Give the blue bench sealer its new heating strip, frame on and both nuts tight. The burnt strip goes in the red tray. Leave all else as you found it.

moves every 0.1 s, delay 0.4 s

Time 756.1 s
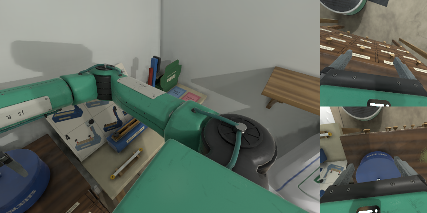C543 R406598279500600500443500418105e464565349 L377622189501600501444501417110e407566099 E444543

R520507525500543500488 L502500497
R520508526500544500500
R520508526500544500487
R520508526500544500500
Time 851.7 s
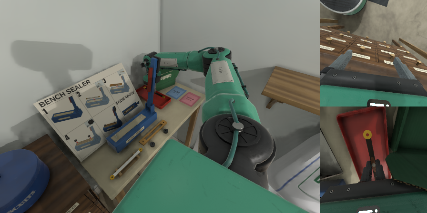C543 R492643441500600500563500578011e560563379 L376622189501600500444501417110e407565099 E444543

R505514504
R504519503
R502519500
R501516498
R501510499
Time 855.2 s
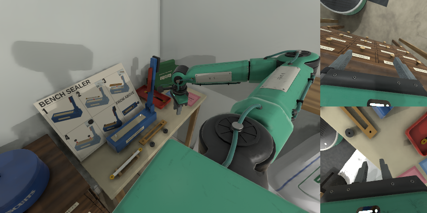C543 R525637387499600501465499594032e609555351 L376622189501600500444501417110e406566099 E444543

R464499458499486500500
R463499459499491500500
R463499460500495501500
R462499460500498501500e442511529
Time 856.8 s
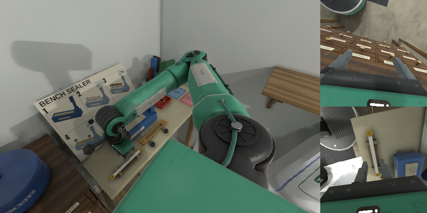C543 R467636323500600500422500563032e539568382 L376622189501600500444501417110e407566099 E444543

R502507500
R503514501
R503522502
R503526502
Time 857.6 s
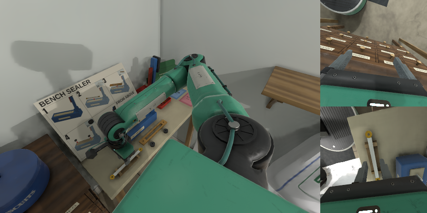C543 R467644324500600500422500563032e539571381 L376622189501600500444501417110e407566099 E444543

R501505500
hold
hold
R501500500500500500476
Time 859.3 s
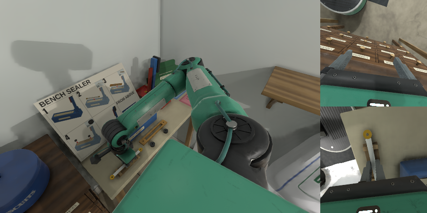C543 R468652324500600500422500563011e539574381 L376622189501600500444501417110e407566099 E444543

R500461518
R499474532
R499490543
R499498549
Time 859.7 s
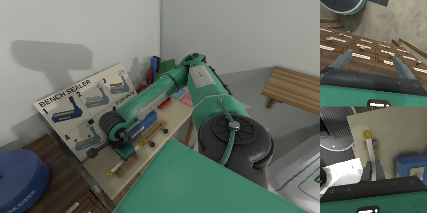C543 R467640324499600500422500563011e540569381 L376622189501600500444501417110e407566099 E444543

R498500550e513495498
R498501549e510494499
R498501545
R499503535
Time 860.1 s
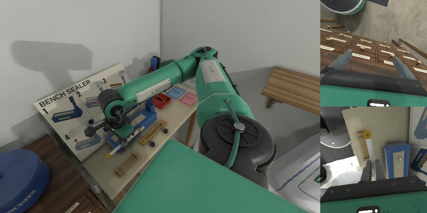C543 R467628337500600500422500563011e549563381 L376622189501600501444501417110e407566099 E444543

R500505524
R500509511
R501511503
hold
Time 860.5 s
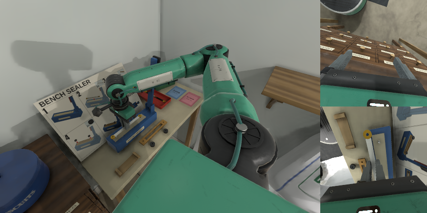C543 R466628358500600499422500563011e557561380 L376622189501600500444501417110e407566099 E444543

R501503499
hold
R501500499
R501500499
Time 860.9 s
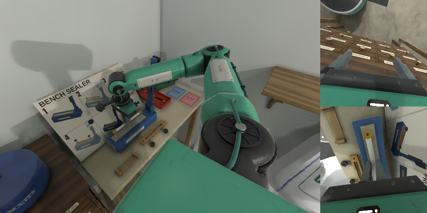C543 R465632365500600500422500563011e558562380 L376622189501600500444501417110e407566099 E444543

R501502499
R501504499
R501505500
R501505500
R501505499
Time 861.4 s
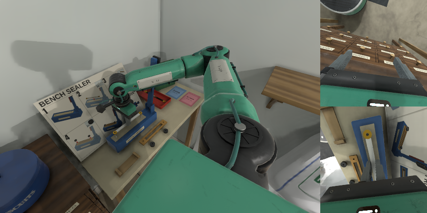C543 R465632365500600500422500563011e558562380 L376622189501600500444501417110e407566099 E444543

R501505499
R501505499
R501505500
R501505500
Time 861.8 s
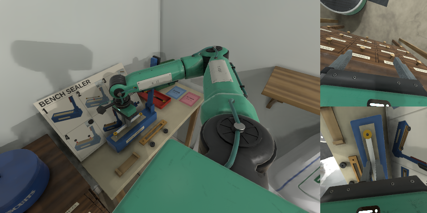C543 R465634365500600500422500563011e557562380 L376622189501600500444501417110e407566099 E444543

R501505499
R501505499
R501505499
R501505500
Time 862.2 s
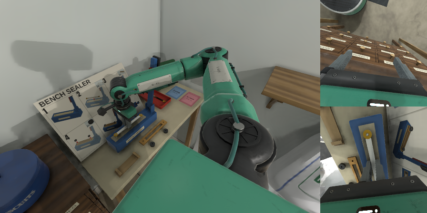C543 R465637365500600500422500563011e557563380 L376622189501600500444501417110e407566099 E444543

R501505500
hold
hold
hold
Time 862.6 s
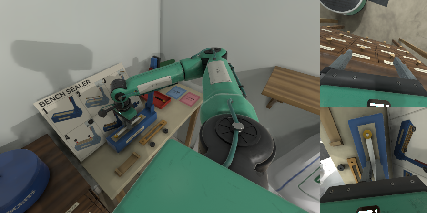C543 R465639365500600500422500563011e557564380 L376622189501600500444501417110e407566099 E444543

hold
R501501499500500500519
hold
hold
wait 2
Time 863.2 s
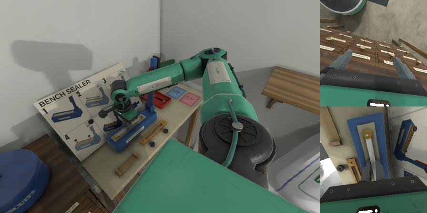C543 R465640365500600500422500563011e557564380 L376622189501600500444501417110e407566099 E444543

hold
R500493500
R501485500500500500516
R506479500
R515479501
R530487503
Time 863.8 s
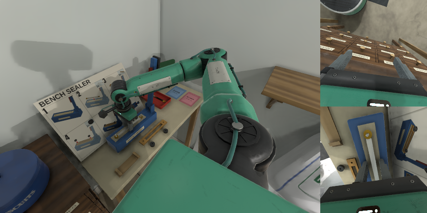C543 R465640365500600500422500563030e557564380 L376622189501600500444501417110e407566099 E444543

R543495504
R550500504
R549502504
R539509504
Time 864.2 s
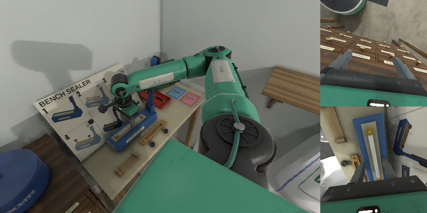C543 R467633365500600500422500563046e561562379 L376622189501600500444501417110e407566099 E444543

R526517503
R513520501
R505517500
R501509499
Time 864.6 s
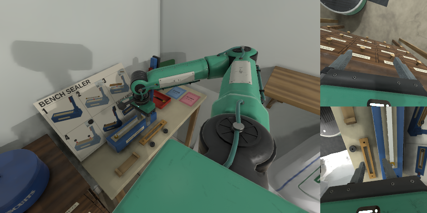C543 R485631367499600500422499563046e581560372 L376622189501600500444501417110e407566099 E444543

R500503499
hold
hold
R502507499
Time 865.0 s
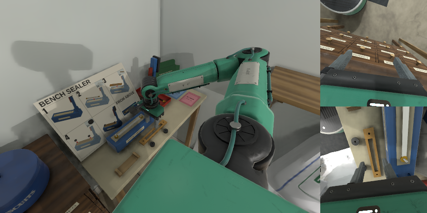C543 R494638368500600500422500563046e586560369 L376622189501600500444501417110e407566099 E444543

R502515500
R502524500
R502529500
R502525499
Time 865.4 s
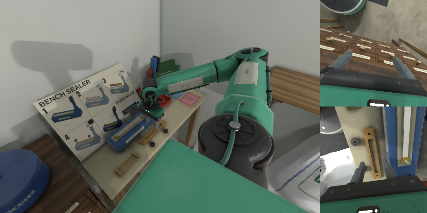C543 R494639368500600500422500563046e586560369 L376622189501600500444501417110e407566099 E444543

R501518499
R501513499
R501510499
R502506500
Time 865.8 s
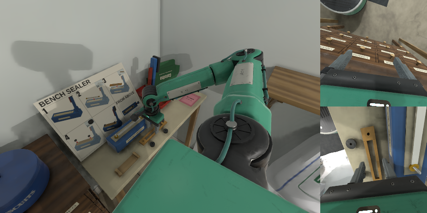C543 R495650368500600500422500563046e584561370 L376622189501600500444501417110e407566099 E444543

R501502500
hold
R501501500500500500479
hold
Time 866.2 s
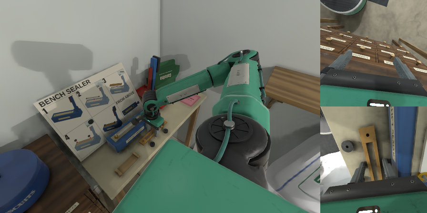C543 R495655368500600500422500563046e582563371 L376622189501600500444501417110e407566099 E444543

hold
hold
hold
R501501499500500499492
hold
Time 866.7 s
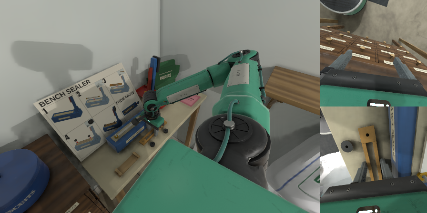C543 R495655368500600500422500563032e582563371 L376622189501600500444501417110e407566099 E444543

R501501499500500500500
hold
hold
R501492499
R501482500
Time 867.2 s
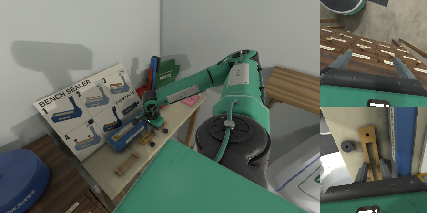C543 R494655368500600500422500563031e582563371 L376622189501600500444501417110e407566099 E444543

R501469500
R500460499
R494455499
R487456498
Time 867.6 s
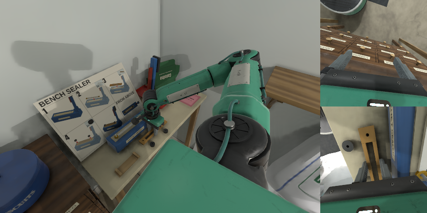C543 R495652368500600500422500563031e582562371 L376622189501600500444501417110e407566099 E444543

R471469496e468500517
R457483495e450500524
R451493495e441503523
R453499494e443505519
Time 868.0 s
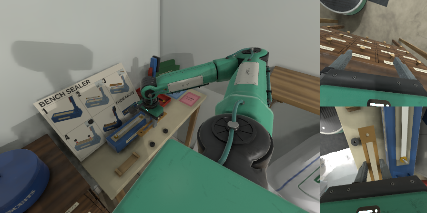C543 R493635368499600500422500563031e586560369 L376622189501600500444501417110e406566099 E444543

R464503494
R475505496
R488508497
R497511499
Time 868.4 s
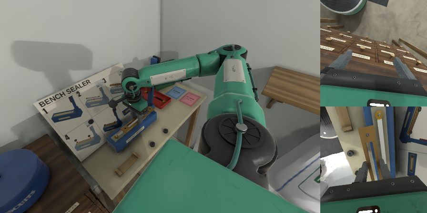C543 R475628366500600500422500563031e571560376 L376622189501600500444501417110e407566099 E444543

R501508500
hold
hold
hold
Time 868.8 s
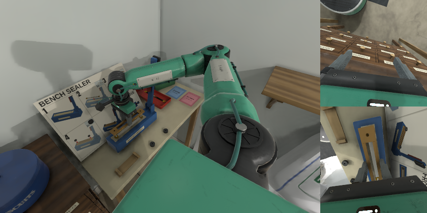C543 R465630364500600500422500563031e558561380 L376621189501600500444501417110e407565099 E444543

R501500499501500499500
R501501500
R501501500501500499500
R501501499502500499500
R501501499
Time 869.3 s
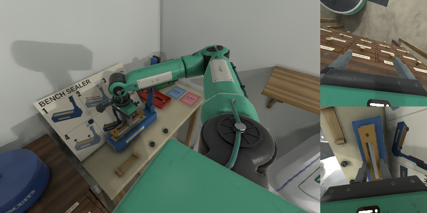C543 R465632365500600500422500563031e558562380 L376621189501600500444501417110e407566099 E444543

R501502500501500499500
R501504500
R501505499
R501505499
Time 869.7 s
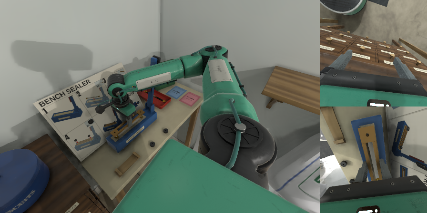C543 R465632364502600502422500563031e556562380 L376621189501600500444501417110e407566099 E444543

R501505500
R501505500
R501505499
R501506499
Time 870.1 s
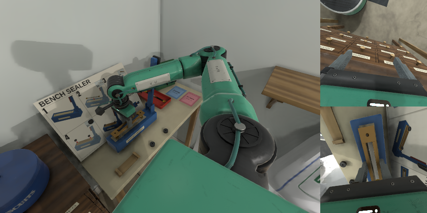C543 R465634365503600503422500563031e555562380 L376621189501600500444501417110e407566099 E444543

R501506499
R501505500
R501504500
R501500499
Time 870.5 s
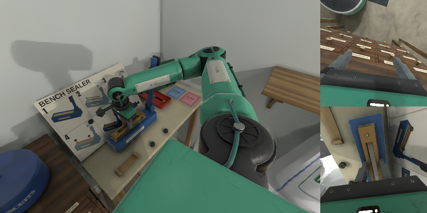C543 R465636365503600503422500563031e555563380 L376621189501600500444501417110e407566099 E444543

hold
hold
R501500500
hold
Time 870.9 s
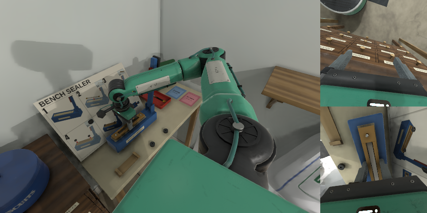C543 R465638365502600502422500563031e555564380 L376621189501600500444501417110e407566099 E444543

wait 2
R501497500
R501493500
R501491499
R501491499
R501492499
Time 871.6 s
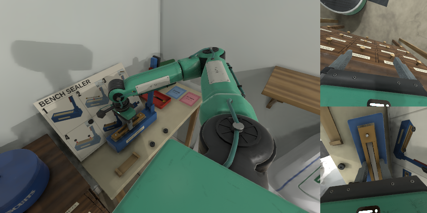C543 R465638365503600503422500563031e555564380 L376621189501600500444501417110e407566099 E444543

R501492499
R501492500
R501493500
R501495500
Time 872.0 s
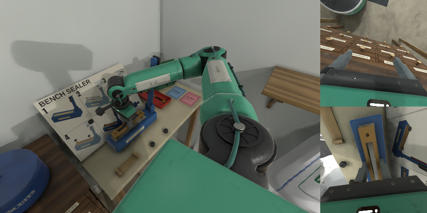C543 R465634365502600503422500563031e555563380 L376621189501600500444501417110e407566099 E444543

hold
R501500499
hold
hold
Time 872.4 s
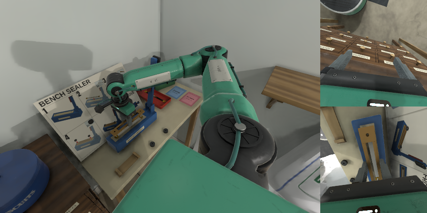C543 R465631365503600503422500563031e556562380 L376621189501600500444501417110e407566099 E444543

hold
R501501500
R501503500
R501505499
R501506499
R501505499
R501505499
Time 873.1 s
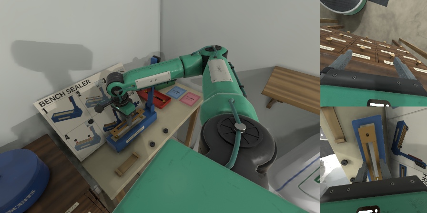C543 R465631365503600503422500563031e556562380 L376621189501600500444501417110e407566099 E444543

R501506499
R501506500
R501505500
R501505499
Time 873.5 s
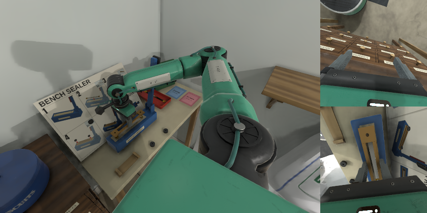C543 R465633365502600503422500563031e556563380 L376621189501600500444501417110e407566099 E444543

R501505499
R501505500
R501505500
R501506499
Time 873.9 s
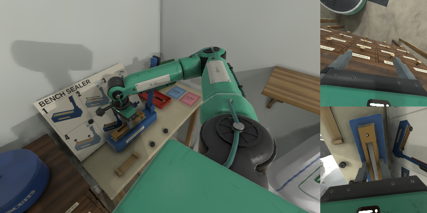C543 R465635365503600503422500563031e555563380 L376621189501600500444501417110e407566099 E444543

hold
R501500500
hold
hold
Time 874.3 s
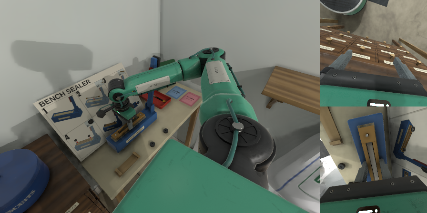C543 R465638365502600503422500563031e555564380 L376621189501600500444501417110e407566099 E444543

R501500499
hold
hold
R502500500500500500513
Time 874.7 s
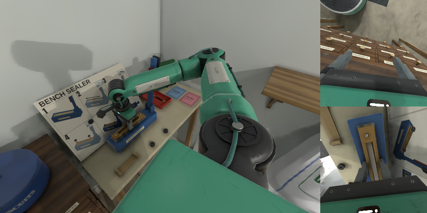C543 R465638365502600503422500563031e555564380 L376621189501600500444501417110e407566099 E444543

hold
R501500499
hold
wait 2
R501492499499500501500
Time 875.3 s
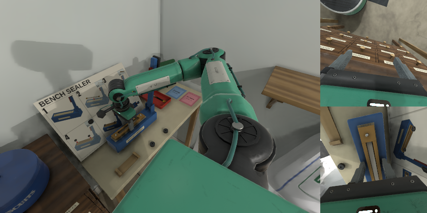C543 R465638365503600503422500563044e555564380 L376621189501600500444501417110e407566099 E444543

R503485499498499502500
R514484501498496502500
R527488502499492501500
R540493504499489501500
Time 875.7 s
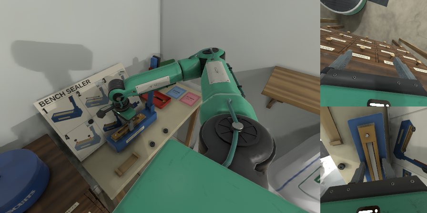C543 R465637364503600502422500563044e555564380 L376621189501600500444501417110e407566099 E444543

R548497505499487500500
R551499506500486500500
R550500505500485500500
R550500505500485500500
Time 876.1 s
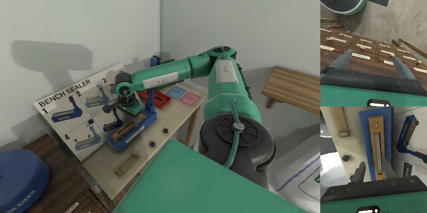C543 R473631365500600500417500556044e563562378 L376621189501600500444501417110e407565099 E444543

R549500505500486500500
R543506504500487500500
R535513503500487499500
R520518502500491499500
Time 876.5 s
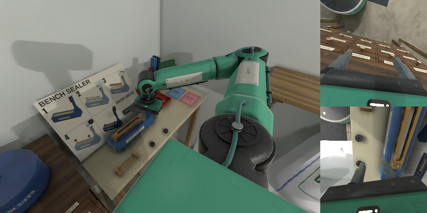C543 R494631368499600500407499537044e585559370 L376621189501600500444501417110e406566099 E444543

R507519501500495500500
R501517500
R501514499
R501508499500500500500
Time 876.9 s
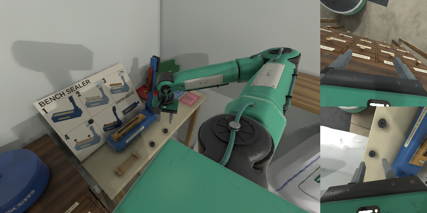C543 R511634370500600500402500518044e601556359 L376621189501600500444501417110e406566099 E444543

hold
hold
R500506499
R500513499
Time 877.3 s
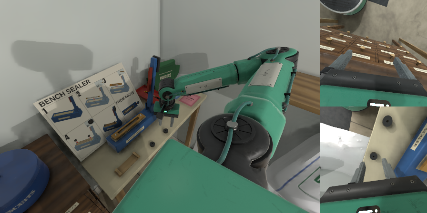C543 R511641370500600500401500516044e601556359 L376621189501600500444501417110e406566099 E444543

R501520499
R501523499
R501520499
R501515499
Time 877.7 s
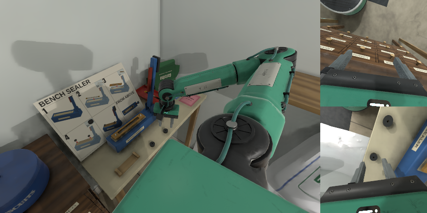C543 R511643370500600500401500516044e600556360 L376621189501600500444501417110e406566099 E444543

R501511499500500500500
R501508500
R501505500
hold
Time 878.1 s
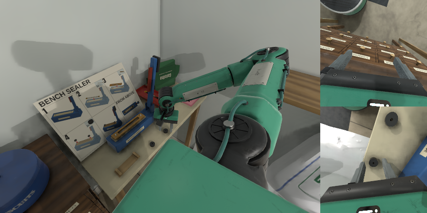C543 R511652370500600500401500516044e597557362 L376621189501600500444501417110e406566099 E444543

hold
R501500499500500500475
hold
hold
